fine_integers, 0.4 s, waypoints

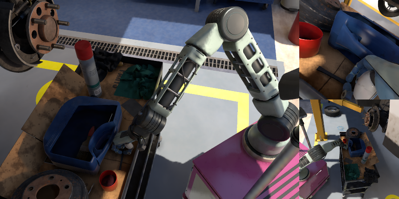R 478 541 797, -16 14 -98, 67 75 0, 0, tips 14 29 91, 16 45 92, 5 38 54, -8 35 48, -18 34 44. Camera 20 681 1705, 54 -32 -78, -52 -85 -1
47802,54074,79660,-10493,-27485,-1100,0,1411,2916,9052,1582,4525,9222,536,3770,5417,-799,3524,4831,-1801,3403,4375

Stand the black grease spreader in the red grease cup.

46733,54651,90443,-9695,-28902,-1328,0,1507,3349,8808,1694,4042,8968,536,3773,5409,-810,3451,4903,-1774,3407,4364
